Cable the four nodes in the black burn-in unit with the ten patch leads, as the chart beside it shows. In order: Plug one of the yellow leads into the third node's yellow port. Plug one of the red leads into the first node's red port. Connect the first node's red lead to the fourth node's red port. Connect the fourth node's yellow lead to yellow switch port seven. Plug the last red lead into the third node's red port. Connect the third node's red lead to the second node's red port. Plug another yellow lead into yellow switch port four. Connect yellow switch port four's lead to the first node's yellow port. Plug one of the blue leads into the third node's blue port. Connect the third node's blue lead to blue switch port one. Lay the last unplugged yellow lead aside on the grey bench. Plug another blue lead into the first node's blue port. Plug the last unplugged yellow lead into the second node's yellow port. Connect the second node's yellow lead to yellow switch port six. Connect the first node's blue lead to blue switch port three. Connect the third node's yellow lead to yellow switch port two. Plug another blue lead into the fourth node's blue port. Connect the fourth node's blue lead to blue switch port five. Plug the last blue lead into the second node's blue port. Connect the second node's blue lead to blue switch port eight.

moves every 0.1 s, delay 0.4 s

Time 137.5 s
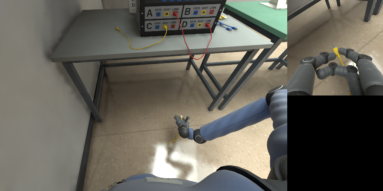C550 R579741383519565574581532451000t500492669i515518676m485475619e650605331 E493549

R500476500e501478498
R500474499e502477498
R500472499e504476498
R500474499e504478498
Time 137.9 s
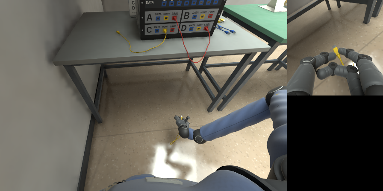C550 R579741383519565574581532451000t500492669i515518676m485475619e650605330 E493549

R499478500e502481498
R499480499e501482498
R499478499e501481498
R500477499e502479498
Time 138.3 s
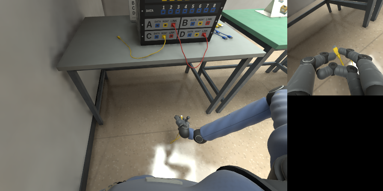C550 R579740383519565574581532451000t500492669i515518676m485475619e651604330 E493549

R500477500e502479498
R499478500e501480498
R499477499e501480498
R500478499e501480498
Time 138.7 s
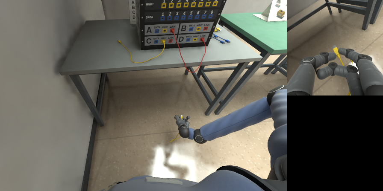C550 R579739383519565574581532451000t500492669i515518676m485475619e651605330 E493549

R500477499e502479498
R499478499e502480498
R499478499e502480498
R500478499e501480498
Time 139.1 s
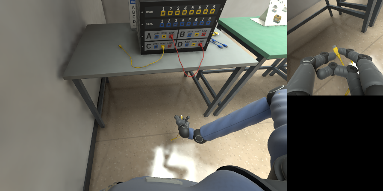C550 R579740383519565574581532451000t500492669i515518676m485475619e651604330 E493549

R500476499e502479498
R499479499e502481498
R499479500e502481498
R500479499e502481497
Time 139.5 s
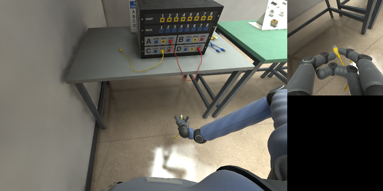C550 R579740382519565574581532451000t500492669i515518676m485475619e651605330 E493549

R500476499e502479497
R500477499e502479498
R499478500e502480498
R499479499e502481498
